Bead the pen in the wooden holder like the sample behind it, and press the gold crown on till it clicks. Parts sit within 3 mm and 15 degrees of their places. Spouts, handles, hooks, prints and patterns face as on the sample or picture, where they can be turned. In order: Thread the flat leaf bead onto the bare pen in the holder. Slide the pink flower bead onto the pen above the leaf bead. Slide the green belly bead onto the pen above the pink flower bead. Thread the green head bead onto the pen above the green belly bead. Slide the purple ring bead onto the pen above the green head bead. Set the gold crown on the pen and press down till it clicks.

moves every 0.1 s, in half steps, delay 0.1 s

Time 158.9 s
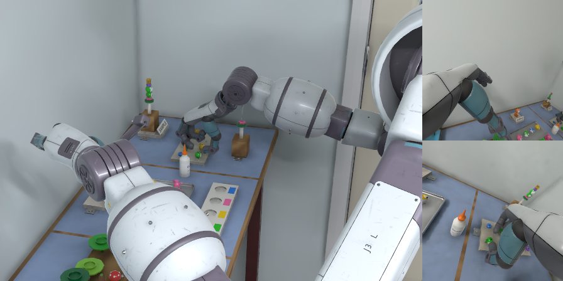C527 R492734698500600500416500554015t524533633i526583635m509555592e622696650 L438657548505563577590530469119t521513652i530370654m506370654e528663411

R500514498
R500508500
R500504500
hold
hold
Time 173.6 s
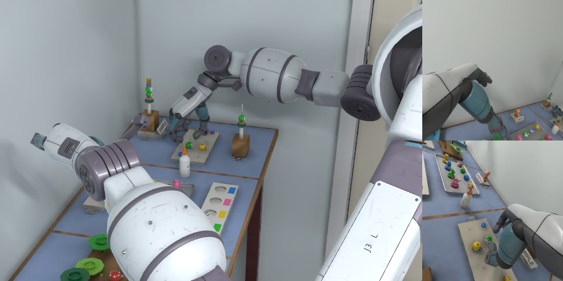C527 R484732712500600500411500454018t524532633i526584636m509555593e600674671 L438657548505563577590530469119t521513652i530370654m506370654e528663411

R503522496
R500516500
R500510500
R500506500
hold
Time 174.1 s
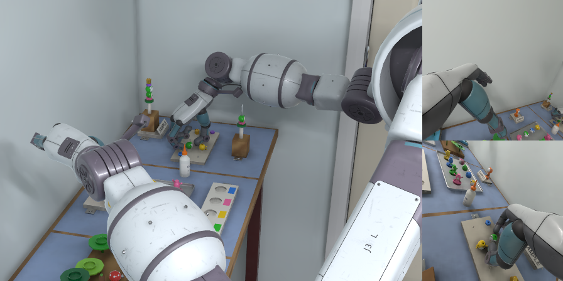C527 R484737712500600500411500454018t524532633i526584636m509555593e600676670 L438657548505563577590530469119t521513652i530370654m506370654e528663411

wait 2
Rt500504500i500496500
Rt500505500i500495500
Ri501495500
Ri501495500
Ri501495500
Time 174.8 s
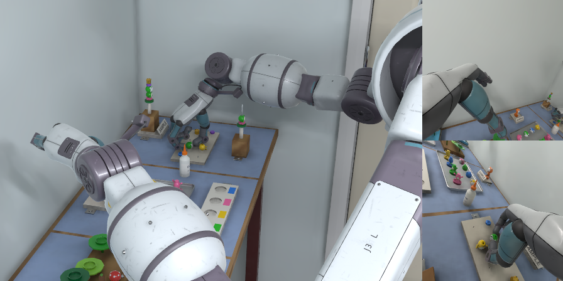C527 R484737712500600500411500454011t524536633i526579636m509555593e600676670 L438657548505563577590530469119t521513652i530370654m506370654e528663411

Rt500501500i500495500
Rt500502500i500498500
Rt500501499i500498499m500500499
Rt501504498i501495497m500499496
Rt501506497i502493496
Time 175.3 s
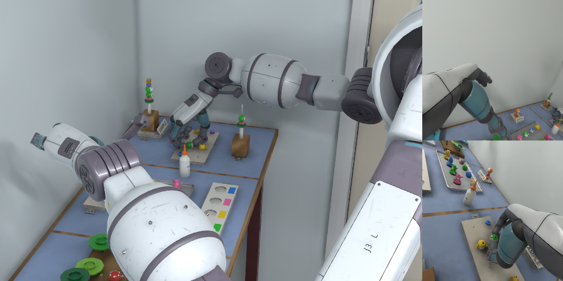C527 R484737712500600500411500454008t524537633i526576636m509555592e600676670 L438657548505563577590530469119t521513652i530370654m506370654e528663411

Rm500500496
Rt501508497i501492497m500500496
Rm500500496
Ri501492497m500500496
Rt501508497m500500496
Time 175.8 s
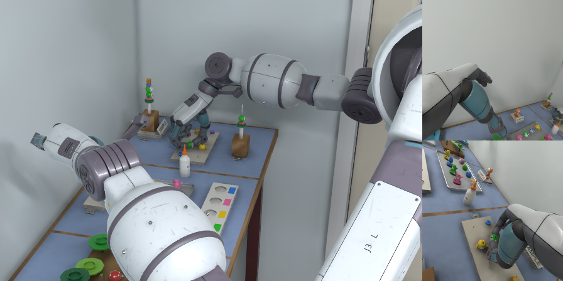C527 R484737712500600500411500454005t524538632i527574635m509554586e600676670 L438657548505563577590530469119t521513652i530370654m506370654e528663411

R500494500i502491496m500500496
R500482500m500500496
R500460500
R504436499498502498500m500501498
R512418500498506500500
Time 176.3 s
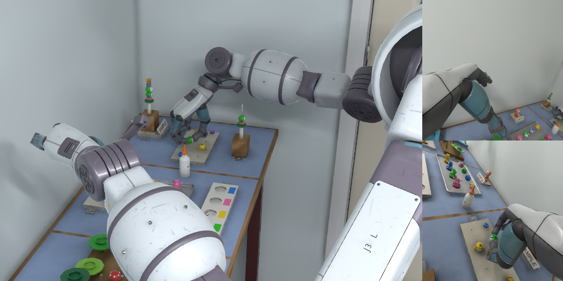C527 R484731711500600500411500454005t524538632i527574635m509554580e601675671 L438657548505563577590530469119t521513652i530370654m506370654e528663411

R520408500500510500500
R533408500500512500500
R547410500498512500500
R563422501498512500500
R575434501498512500500
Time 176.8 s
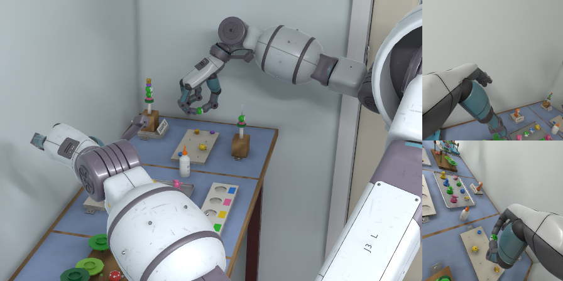C527 R493707711500600500407500463006t524538632i527574635m509555579e612672676 L438657548505563577590530469119t521513652i530370654m506370654e528663411

R585448501498512500500
R589462499498510500500e588498505
R585478501498508500500e581500500
R573490501498506498500
R553496499498504498500
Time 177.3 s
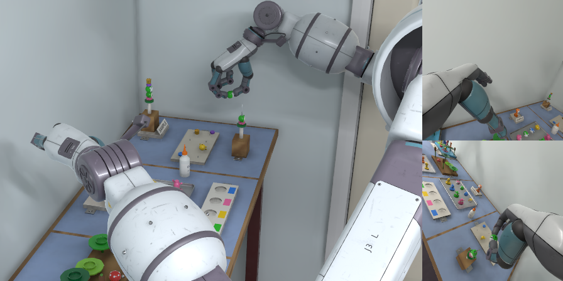C527 R515696712500600500404500472006t524538632i527574635m509555579e635671679 L438657548505563577590530469119t521513652i530370654m506370654e528663411

R533498500498504500500
R518502501
hold
hold
hold
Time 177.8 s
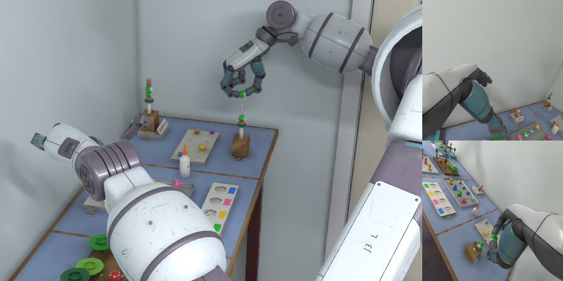C527 R521696712500600500403500474006t524538632i527574635m509555579e643671678 L438657548505563577590530469119t521513652i530370654m506370654e528663411

R500500500
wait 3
R500502498
R501504496
R501506494
R503506494
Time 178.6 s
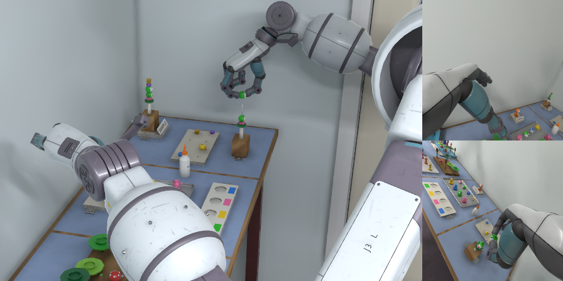C527 R521696711500600500403500474006t524538632i527574635m509555579e643671678 L438657548505563577590530469119t521513652i530370654m506370654e528663411

R503508494
R501508494
R501508494
R501506494
R501506496
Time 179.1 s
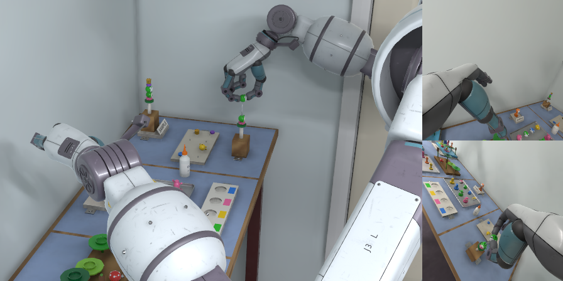C527 R522698710500600500403500474006t524538632i527574635m509555579e645672677 L438657548505563577590530469119t521513652i530370654m506370654e528663411

R500508498
R500508500
R500506500
R500504500
hold
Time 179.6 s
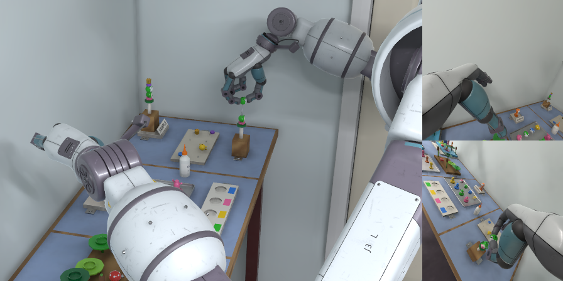C527 R522700709500600500403500474006t524538632i527574635m509555579e645672677 L438657548505563577590530469119t521513652i530370654m506370654e528663411

R500502500
R500502500
R500504500
Rt502508498m500501499
R500504500
R500506500
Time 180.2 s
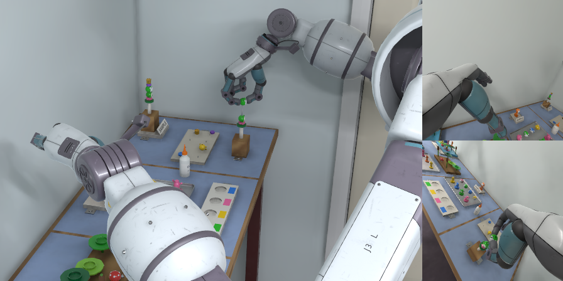C527 R522700709500600500403500474006t524538632i527574635m509556579e645673676 L438657548505563577590530469119t521513652i530370654m506370654e528663411

R500496500
hold
hold
hold
hold
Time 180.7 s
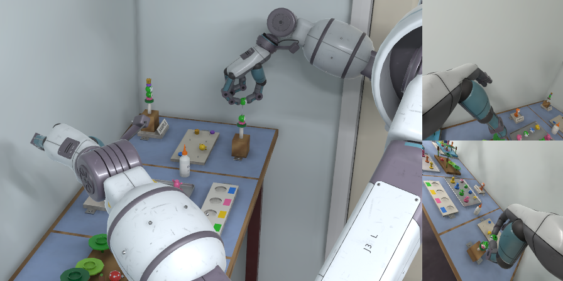C527 R522700709500600500403500474006t525538633i527574635m509556578e645673677 L438657548505563577590530469119t521513652i530370654m506370654e528663411

hold
R500496500
R500494500
R500492500
R502496500502500500500
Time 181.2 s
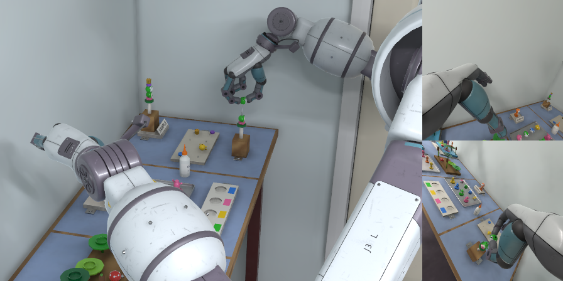C527 R522699709500600500403500474006t525538633i527574635m509556578e645672677 L438657548505563577590530469119t521513652i530370654m506370654e528663411

R504498499
R502502498
R500502500
R500504500
R500504500
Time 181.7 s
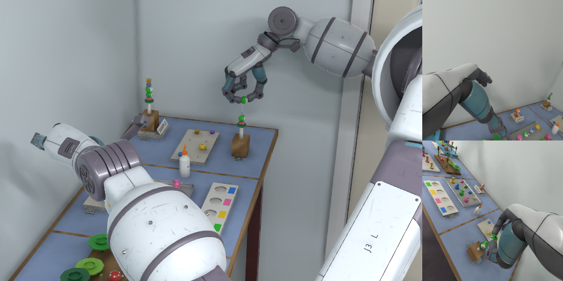C527 R522699709500600501403500474006t525538633i527574635m509556578e646672677 L438657548505563577590530469119t521513652i530370654m506370654e528663411

R500504500
hold
R500502500
R500504500
R500504500
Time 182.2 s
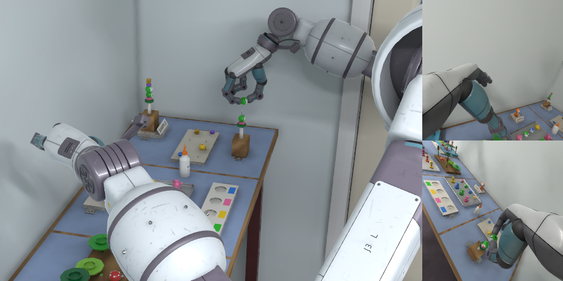C527 R522700709500600500403500474006t525538633i527574635m509556578e646672677 L438657548505563577590530469119t521513652i530370654m506370654e528663411

R500504500
R500508500
R500512500
R500496500
R500492500
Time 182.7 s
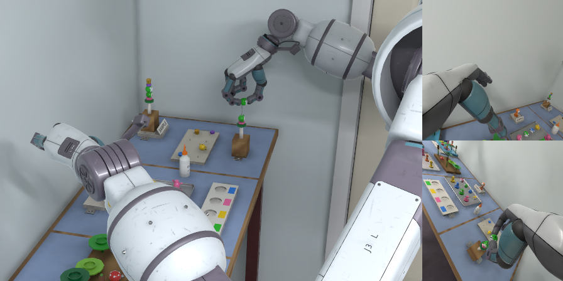C527 R522701709500600501403500474006t525538633i527573635m509556578e646673676 L438657548505563577590530469119t521513652i530370654m506370654e528663411

hold
hold
hold
hold
hold
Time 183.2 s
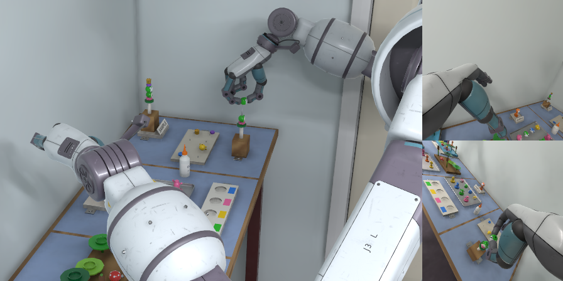C527 R522700709500600500403500474006t525538633i527573635m509556578e646672677 L438657548505563577590530469119t521513652i530370654m506370654e528663411

R500486502
R499476504
R496476510
R494488513
R494496511
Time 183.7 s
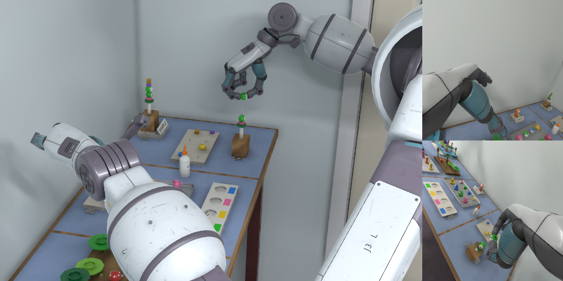C527 R522696710500600501403500474006t525538633i527573635m509556578e645671678 L438657548505563577590530469119t521513652i530370654m506370654e528663411

hold
hold
hold
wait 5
R498500500
hold
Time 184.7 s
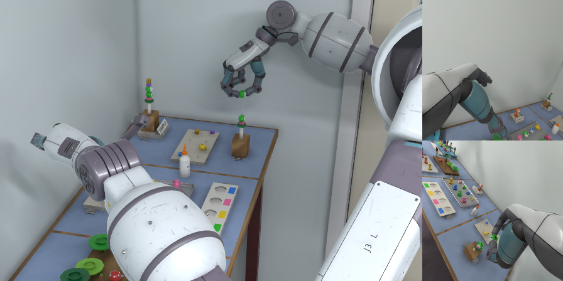C527 R521695711500600500403500474006t525538633i527573635m509556578e644670679 L438657548505563577590530469119t521513652i530370654m506370654e528663411

hold
hold
R500502498
R501504496
R503506494
R503508494
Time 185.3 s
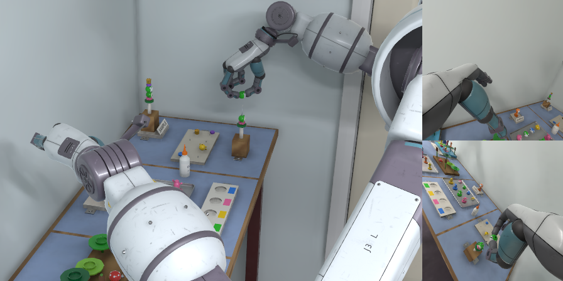C527 R521696711500600500403500474006t525538633i527573635m509556578e644671678 L438657548505563577590530469119t521513652i530370654m506370654e528663411

R501508496t503509497
R501508496498502500500
R501508494
R501508494
R501506496
